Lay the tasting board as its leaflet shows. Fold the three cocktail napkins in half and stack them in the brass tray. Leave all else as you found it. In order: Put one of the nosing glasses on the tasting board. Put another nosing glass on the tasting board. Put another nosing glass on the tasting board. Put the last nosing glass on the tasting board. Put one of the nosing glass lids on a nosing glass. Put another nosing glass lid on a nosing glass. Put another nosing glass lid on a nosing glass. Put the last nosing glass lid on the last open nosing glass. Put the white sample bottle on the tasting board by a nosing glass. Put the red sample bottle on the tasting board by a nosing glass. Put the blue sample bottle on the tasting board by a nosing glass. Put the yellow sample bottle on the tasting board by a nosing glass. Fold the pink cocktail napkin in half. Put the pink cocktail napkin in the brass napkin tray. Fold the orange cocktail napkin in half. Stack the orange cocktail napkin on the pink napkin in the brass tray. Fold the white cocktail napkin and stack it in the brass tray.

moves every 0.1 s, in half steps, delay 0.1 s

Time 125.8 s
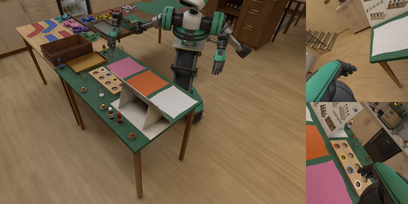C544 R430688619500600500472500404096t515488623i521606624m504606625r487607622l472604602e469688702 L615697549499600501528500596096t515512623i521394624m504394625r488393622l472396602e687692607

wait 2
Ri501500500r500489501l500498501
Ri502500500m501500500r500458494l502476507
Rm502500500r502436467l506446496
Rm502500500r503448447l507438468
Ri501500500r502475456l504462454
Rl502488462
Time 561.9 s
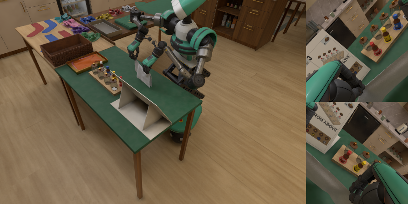C544 R462698592500600500421500439000t516532623i524545624m506544624r490543556l478542551e463655691 L486700548501600500592500539000t516457623i524453624m506457623r490457556l478458551e568697517

B512433473
B512437475
B511443477
B510449479
B508457482
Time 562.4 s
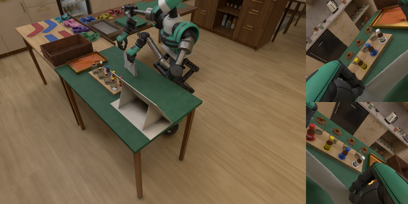C544 R439699626500600500416500446000t517532623i524545624m506544624r490543556l478542551e448655724 L458700580501600499595499531000t516457623i524453624m506457623r490457556l478458551e538697542

B507465486
B505475490
B504484494
B502493496
B505493492
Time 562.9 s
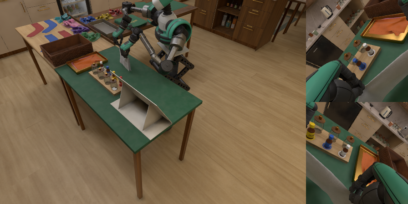C544 R431698639500600500414500449000t517532623i524545624m506544624r490543556l478542551e443655737 L449700593501600499596499528000t516457623i524453624m506457623r490457556l478458551e527697552

B512487481
B521478468
B528470457
B532464449
B535461445
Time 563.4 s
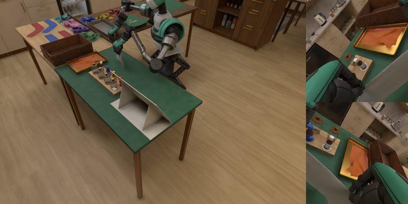C544 R411699663500600500408500461000t517532623i524545624m506544624r490543556l478542551e438655755 L423700614501600500599499514000t516457623i524453624m506457623r490457556l478458551e499697562

B535461444
B533463447
B529468454
B523474463
B516483475
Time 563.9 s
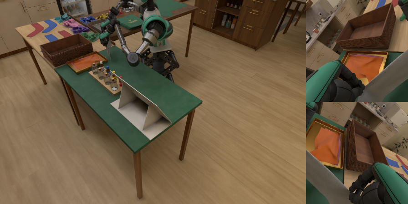C544 R394699693500600500403500475000t517532623i524545624m506544624r490543556l478542551e435655783 L398700643501600499600499499000t516457623i524453624m506458623r490457556l478458551e462697581

B507492488
hold
hold
hold
hold
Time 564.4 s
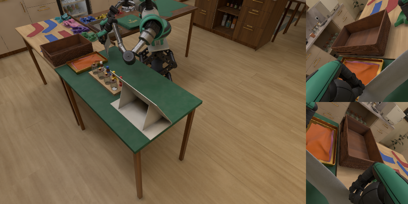C544 R393698696500600500403500477000t517533623i524545624m506544624r490543556l478542551e435655786 L396699646500600500600500497000t516457623i524453624m506458623r490457556l478458551e458697584

hold
hold
hold
hold
R500500500
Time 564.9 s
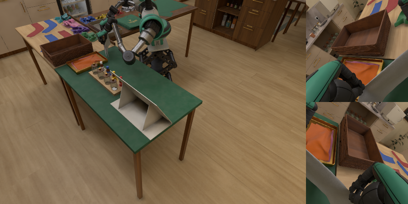C544 R393698696500600500403500477000t517533623i524545624m506544624r490543556l478542551e435655786 L396700646500600499600500497000t516457623i524453624m506458623r490457556l478458551e458697584

hold
hold
hold
hold
hold
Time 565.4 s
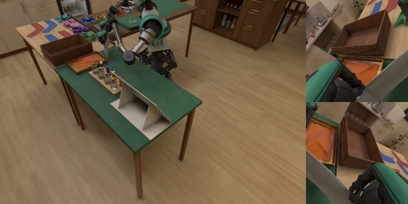C544 R393698696500600500403500477000t517533623i524545624m506544624r490543556l478542551e435655786 L396700646500600499600500497000t516457623i524453624m506458623r490457556l478458551e458697584

hold
hold
hold
hold
hold
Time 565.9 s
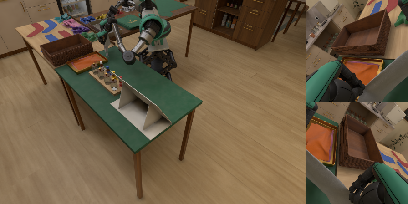C544 R393698696500600500403500477000t517533623i524545624m506544624r490543556l478542551e435655786 L396700647500600499600500497000t516457623i524453624m506458623r490457556l478458551e458697584

hold
hold
hold
hold
hold
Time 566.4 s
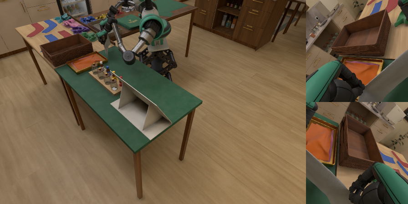C544 R393698696500600500403500477000t517533623i524545624m506544624r490543556l478542551e435655786 L396700647500600499600500497000t516457623i524453624m506458623r490457556l478458551e458697584

hold
R499498497 L497500496
R500498491 L495498491502502501500
R500498482 L489498481502506501500
R498498472500502500500 L484498473500508500500
R497498461 L477498460500510500500
R497498450500502500500 L470496452500512500500
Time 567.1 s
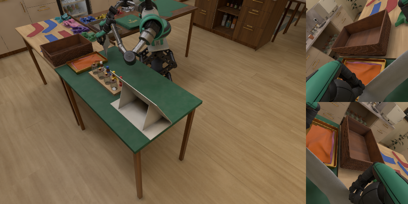C544 R393698691500600500402500478000t517532623i524545624m506544624r490543556l478542551e431655781 L393699641500600500600500492000t516457623i524453624m506458623r490457556l478458551e460697581

R497496441500504500500 L464496445500514500500
R498496435500506500500 L462494442500516500500
R499498433500506500500e465492434 L462496440499518502500
R500498431499506502500e468490427 L462496440499518502500
R503498428499508502500e471492426 L462498442500518500500
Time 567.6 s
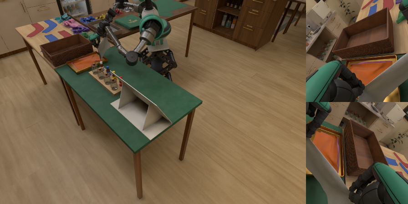C544 R392698675500600501401500483000t518534623i524545624m505541622r490543556l478542551e422654765 L383699626500600500597500478000t516457623i524453625m506458623r490457556l478458551e465693575

R506498427500510500500e475494423 L462496442500518500500
R506500427500510500500 L463498442500518500500
R508498428500510500500 L465496443501518503500
R512500428498510499500 L467500449502518501500
R514500429498512499500 L470500452500518500500
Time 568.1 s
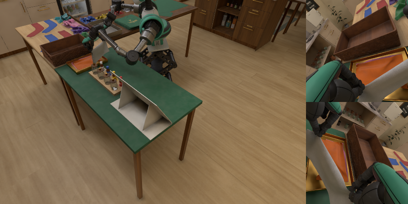C544 R394697655501600500400501493000t518534623i524545624m505540622r490543556l478542551e417653744 L373698610500600501592500461000t516456623i524453625m506458623r490457556l478458551e465690573

R516500430499512502500 L472500456500518500500
R516500430499514502500e502492417 L474500457499520502500
R516502430500514500500m499491493 L474500457499518502500
R516502430500516500500 L475500459499518502500
R514502429500518500500m499494495 L476500462500518500500
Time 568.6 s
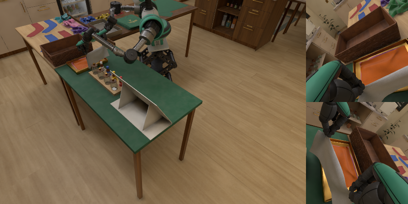C544 R398698638500600500400500504000t518535623i524546624m505536619r490543556l478542551e419653723 L367699600500600500585500448000t516456623i524453625m506458623r490457556l478458551e461687574

R511502430500520500500t501529487 L475504464500518500500
R506508436500520500500m499495497 L475508464500514500500
R502514445499520502500 L478514467500512500500
R499522462499516502500 L484520477499508502500
R499526475499512502500 L489524486499506502500
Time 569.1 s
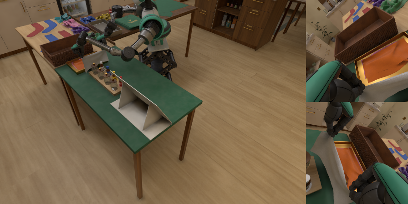C544 R399701623500600500402500521000t518537622i525547625m504535618r490543556l478542551e425655704 L362702592500600501578500437000t516456623i524453625m506458623r490457556l478458551e456685576

R500522487499508502500 L495522493
R499514493499506502500 L495514496
Rm500498498e504496497
R500502500
hold
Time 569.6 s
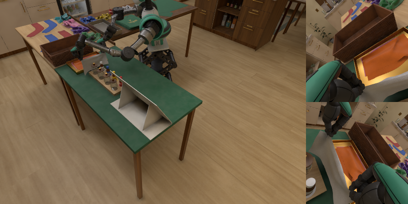C544 R399704621499600500403499525000t518537622i525547625m505534618r490543556l478542551e427656701 L361705591500600500577501436000t516456623i524453625m506458623r490457556l478458551e456685577

hold
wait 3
R499498502 L499498502
hold
L499498502
hold
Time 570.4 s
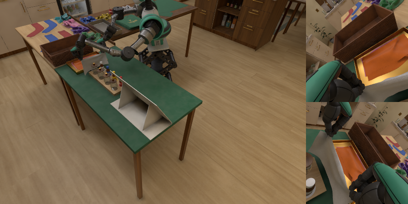C544 R398704621499600500403499525000t518537622i525547625m505534618r490543556l478542551e427656701 L361705591500600500577501436000t516456623i524453625m506458623r490457556l478458551e456685577

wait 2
R499498502 L499500502
R497498505499502497500 L496500505498502499500
R492498512499504497500 L491498509
R487500518500506500500 L489498514
R482500524500508500500 L483500521
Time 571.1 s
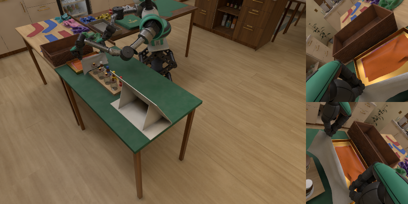C544 R397704623500600500404500528000t519537622i525547625m505534618r490543556l478542551e426656702 L359705593500600500577500436000t516456623i524453625m506458623r490457556l478458551e454684578

R479500530500510500500 L477500524
R475500533500510500500 L473500529
R473502534500510500500 L472500531
R469504536500510500500 L474502532
R469506536500510500500 L473506534
